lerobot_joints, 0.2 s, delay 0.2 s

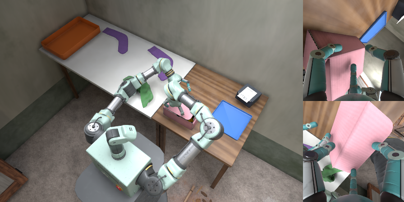R joints 124 16 -98 100 -105 100 46, 483 -20 180, 29 2 -96, -95 -8 -29, 100, tips 0 -58 147, 51 29 146, -50 29 146. L joints 80 18 -53 51 -104 104 -23, 634 25 104, -6 -79 -61, 93 -26 26, 66, tips 0 41 146, 36 -20 147, -36 -21 147. Torso joints 191. Base. Camera -208 -428 1345, 43 38 -81, 64 -77 -2
{"right_j1.pos": 123.7, "right_j2.pos": 16.5, "right_j3.pos": -98.3, "right_j4.pos": 99.9, "right_j5.pos": -105.0, "right_j6.pos": 99.9, "right_j7.pos": 46.1, "right_grip.pos": 71, "right_thumb_x.pos": 0.0, "right_thumb_y.pos": -58.4, "right_thumb_z.pos": 146.5, "right_index_x.pos": 50.6, "right_index_y.pos": 29.0, "right_index_z.pos": 146.2, "right_middle_x.pos": -49.9, "right_middle_y.pos": 29.1, "right_middle_z.pos": 146.3, "left_j1.pos": 80.5, "left_j2.pos": 17.8, "left_j3.pos": -53.1, "left_j4.pos": 51.3, "left_j5.pos": -104.3, "left_j6.pos": 103.9, "left_j7.pos": -23.3, "left_grip.pos": 47, "left_thumb_x.pos": 0.0, "left_thumb_y.pos": 41.1, "left_thumb_z.pos": 146.5, "left_index_x.pos": 36.1, "left_index_y.pos": -19.6, "left_index_z.pos": 146.7, "left_middle_x.pos": -35.8, "left_middle_y.pos": -20.6, "left_middle_z.pos": 146.6, "t1.pos": 190.6, "forward.pos": 0.0, "left.pos": 0.0, "turn_left.pos": 0.0}

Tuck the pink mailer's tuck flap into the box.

{"right_j1.pos": 121.3, "right_j2.pos": 16.5, "right_j3.pos": -99.5, "right_j4.pos": 100.7, "right_j5.pos": -108.0, "right_j6.pos": 97.3, "right_j7.pos": 48.8, "right_grip.pos": 70, "right_thumb_x.pos": 0.0, "right_thumb_y.pos": -58.3, "right_thumb_z.pos": 146.5, "right_index_x.pos": 50.7, "right_index_y.pos": 29.1, "right_index_z.pos": 146.2, "right_middle_x.pos": -49.5, "right_middle_y.pos": 28.3, "right_middle_z.pos": 146.5, "left_j1.pos": 80.5, "left_j2.pos": 17.7, "left_j3.pos": -53.0, "left_j4.pos": 51.1, "left_j5.pos": -104.2, "left_j6.pos": 103.9, "left_j7.pos": -23.3, "left_grip.pos": 47, "left_thumb_x.pos": 0.0, "left_thumb_y.pos": 40.5, "left_thumb_z.pos": 147.3, "left_index_x.pos": 35.2, "left_index_y.pos": -21.1, "left_index_z.pos": 146.7, "left_middle_x.pos": -35.7, "left_middle_y.pos": -20.0, "left_middle_z.pos": 146.7, "t1.pos": 190.6, "forward.pos": -0.2, "left.pos": -0.1, "turn_left.pos": 0.0}
